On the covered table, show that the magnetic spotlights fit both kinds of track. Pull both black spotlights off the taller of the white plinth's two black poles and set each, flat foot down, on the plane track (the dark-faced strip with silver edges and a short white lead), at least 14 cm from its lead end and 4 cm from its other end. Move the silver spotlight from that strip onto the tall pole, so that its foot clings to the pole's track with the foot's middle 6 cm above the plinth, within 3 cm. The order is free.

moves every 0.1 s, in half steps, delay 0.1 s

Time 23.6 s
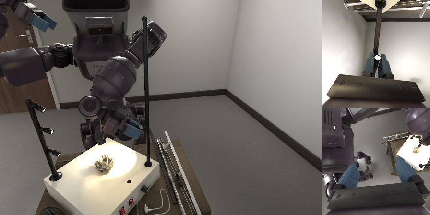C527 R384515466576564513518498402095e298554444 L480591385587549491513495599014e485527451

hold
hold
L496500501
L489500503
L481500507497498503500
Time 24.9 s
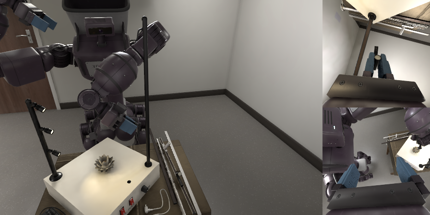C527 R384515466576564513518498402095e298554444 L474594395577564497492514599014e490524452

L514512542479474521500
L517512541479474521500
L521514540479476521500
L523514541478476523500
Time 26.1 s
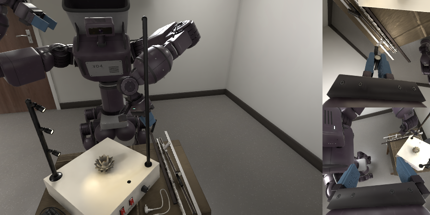C527 R384515466576564513518498402095e298554444 L488603417543590494433537564014e526522469

L534520513477474520500
L533522508477474520500
L532524504479474521500
L532522499479474521500
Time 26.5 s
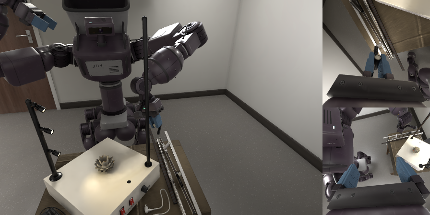C527 R384515466576564513518498402095e298554444 L495607419532594486418535545014e536524477

L531522495480474519500
L531524487478474518500
L531528482477474520500
L529528475477474520500
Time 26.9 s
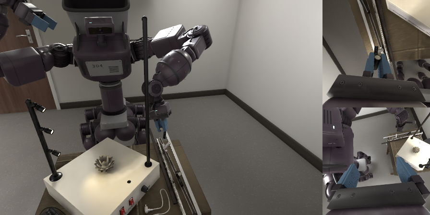C527 R384515466576564513518498402095e298554444 L501612418523595477407528524014e544528484

L526526470477472520500
L522528463477472520500
L522530457478474518500e506522500
L519532452478476518500e500524492
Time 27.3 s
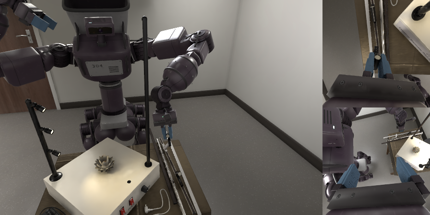C527 R384515466576564513518498402095e298554444 L506618411515593465401516501014e548533487

L516534448480476519500e497528489
L514538454483478516500
L510540461486484512500
L506542475489490507500
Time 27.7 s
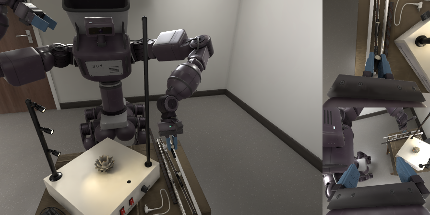C527 R384515466576564513518498402095e298554444 L510626401510589455401503483014e547541484

L503536484494494505500
L500524494
L499514497
L500510500
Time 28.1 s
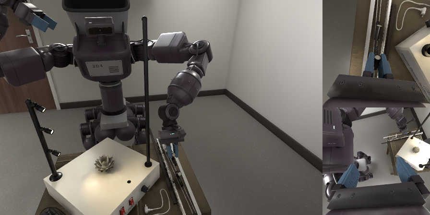C527 R384515466576564513518498402095e298554444 L510631399510588453402500480014e546545482

hold
hold
hold
hold
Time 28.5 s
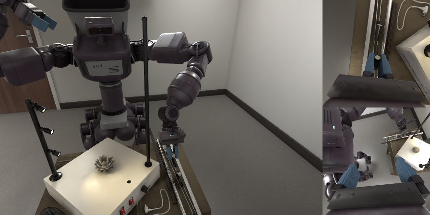C527 R384515466576564513518498402095e298554444 L510632399510588453402500480014e546545482

hold
L500502500500498500509
L500504500
L499506502
L499508502
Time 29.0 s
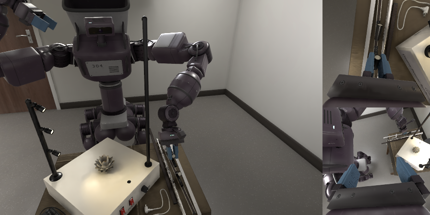C527 R384515466576564513518498402095e298554444 L510633399510588453402500480014e546545482

L499508502500500500509
L500508500500500500509
L500508500500500500509
L498506499
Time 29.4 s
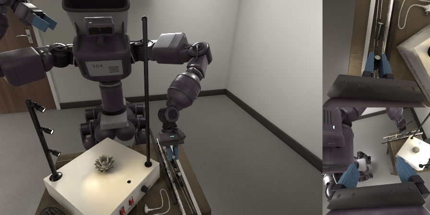C527 R384515466576564513518498402095e298554444 L510634399510588453402500480015e546546482

L497506501502500501509
L499506502
L502508501e497498497
L500508500e497498497
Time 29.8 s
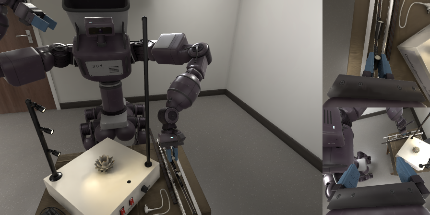C527 R384515466576564513518498402095e298554444 L510636399510588454402500480015e546547481

L498506499e499500497
L499506502e501504498
L502508501e500504500
L500506500e498502499
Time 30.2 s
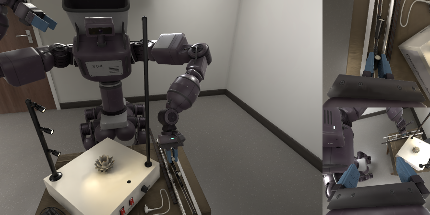C527 R384515466576564513518498402095e298554444 L510637399510588454402500480015e545547480

L498506499
L500510500
L500512500
L500508500
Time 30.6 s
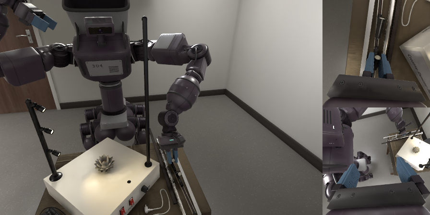C527 R384515466576564513518498402095e298554444 L510639399510588454402500479015e545548480

L500504500499500502509
L500504500
hold
hold
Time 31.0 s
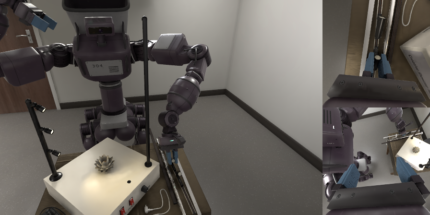C527 R384515466576564513518498402095e298554444 L510640399509588453402499480015e545549480

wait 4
L500500500500500500521
hold
hold
L500500500
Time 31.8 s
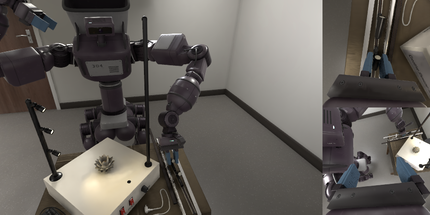C527 R384515466576564513518498402095e298554444 L510640399509588453402499480035e545549480

hold
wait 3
L499498502
L499494504
L498484508
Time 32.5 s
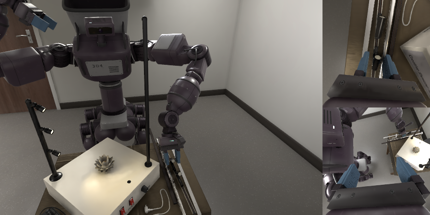C527 R384515466576564513518498402095e298554444 L510640399509588453402499480036e545549480

L498474512
L497466518
L495460524500504500500
L494460525500508500500
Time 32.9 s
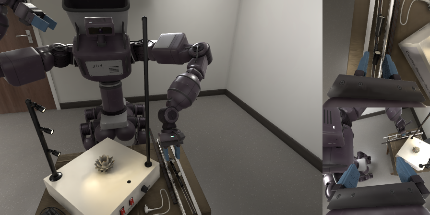C527 R384515466576564513518498402095e298554444 L509635402509588453402499480036e547546483

L495464524499514502500e517472526
L494472519499522504500e515474526
L495482517498530506500e515480526
L495486517496534505500
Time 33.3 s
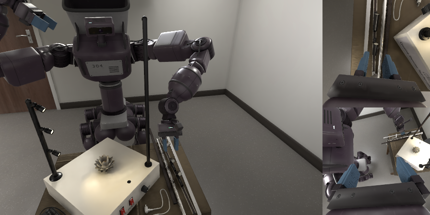C527 R384515466576564513518498402095e298554444 L508628406504588452401498489036e550541488

L498492518496536505500
L498492518498538506500
L500492519498538508500
L500490519498538508500
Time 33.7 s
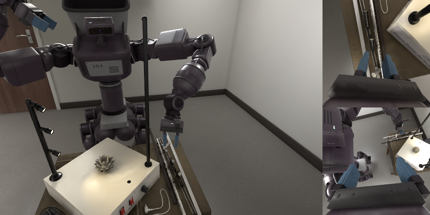C527 R384515466576564513518498402095e298554444 L507626410489587451401495514036e553539494

L502492520498538506500
L504492520496538505500
L504496522496538505500e513500525
L506498521496538505500e512506523
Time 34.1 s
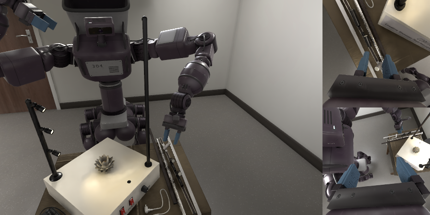C527 R384515466576564513518498402095e298554444 L508624414473585455409491539036e556537499

L505496518496540505500
L505498518496540507500
L504502520496540507500
L503506518496538505500
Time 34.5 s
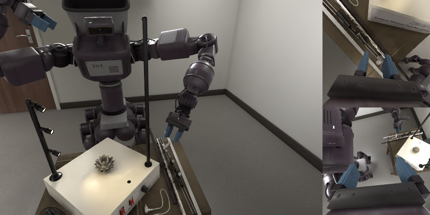C527 R384515466576564513518498402095e298554444 L509623418458583462423490563036e559540504

L503508518496538505500
L502510515496538505500
L502514513496538507500
L499516510496538507500
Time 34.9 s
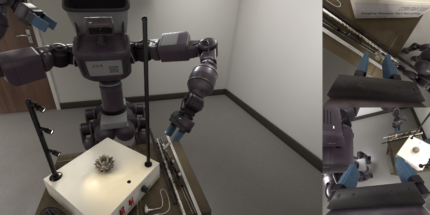C527 R384515466576564513518498402095e298554444 L510625422447580473442489581036e560546506

L499522510498538506500
L498522508499534504500
L498520506497528503500
L499514502497522503500
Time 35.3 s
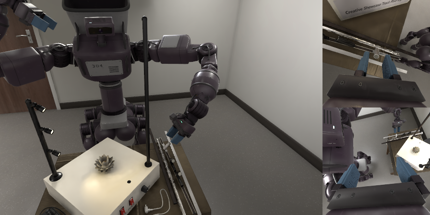C527 R384515466576564513518498402095e298554444 L510629424438577486465489593036e559551503

L499510502499514502500
L498506499500508500500
L500504500
hold
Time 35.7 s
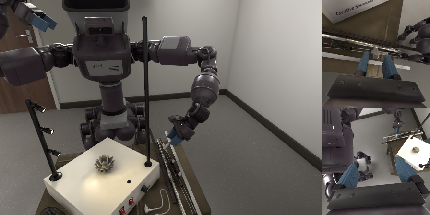C527 R384515466576564513518498402095e298554444 L509631424436576493476489597036e559554501

hold
L496506501e497498495
L492514500499502502500e497502491
L484522499
L480530498498502499500
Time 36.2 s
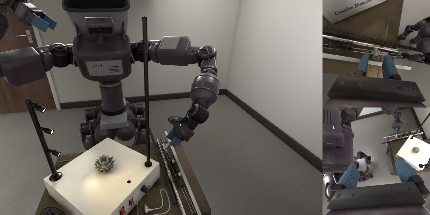C527 R384515466576564513518498402095e298554444 L508632424436576493477490597036e558554500

L478530497498502499500
L479526500
L484520499
L488514498
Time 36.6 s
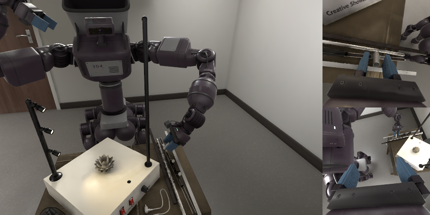C527 R384515466576564513518498402095e298554444 L504638424435576493478491597036e557558497

L496506499
hold
hold
hold
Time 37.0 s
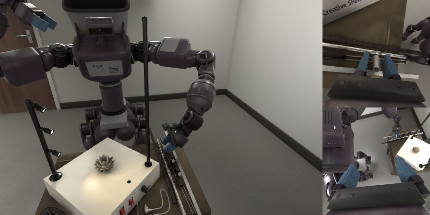C527 R384515466576564513518498402095e298554444 L503640423436576493478491597036e556559497

L500500500500500500494
hold
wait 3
L500500500500500500494
hold
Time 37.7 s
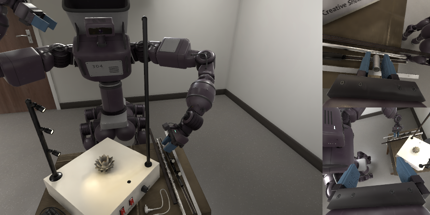C527 R384515466576564513518498402095e298554444 L503640423436576493478491597024e556559497

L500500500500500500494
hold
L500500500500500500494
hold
